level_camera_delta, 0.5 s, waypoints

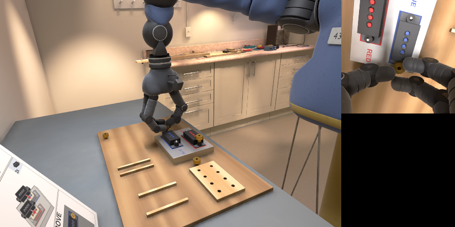R -33 264 579, 0 100 0, -83 0 -55, 1, tips 0 -15 159, 15 16 161, -15 1 156. Camera 319, -2 36 93, 100 6 0

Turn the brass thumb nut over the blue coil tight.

R499499499500503500509t500495500i500505500m500506500
